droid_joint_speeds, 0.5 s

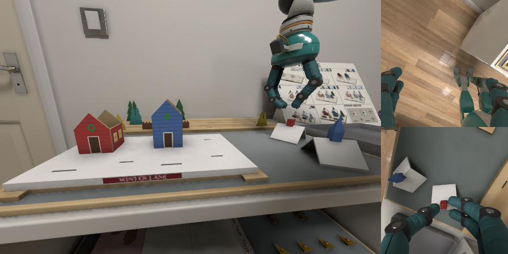R joints 113 131 -80 129 111 -90 25, 299 -440 108, -9 1 -100, 100 -2 -9, 13, tips 0 -16 145, 12 14 146, -12 14 146. L joints 130 96 -72 115 -64 104 -38, 423 303 211, 0 0 -100, 0 -100 0, 126, tips 0 75 145, 12 -74 147, -12 -74 147. Torso joints 356. Base. Head -34 14. Camera 168 -53 127, 80 -55 -25, -57 -82 0

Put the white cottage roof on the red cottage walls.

[-0.06, 0.05, -0.11, -0.03, -0.08, 0.09, -0.18, 0.89, 0.000, 0.000, 0.000, 0.000, 0.000, 0.000, 0.000, 0.000, 0.000, 0.00, 0.00, 0.00, 0.00, 0.00, 0.00, 0.00, 0.00, 0.000, 0.000, 0.000, 0.000, 0.000, 0.000, 0.000, 0.000, 0.000, 0.000, 0.000, 0.000, 0.000, 0.00, 0.00]
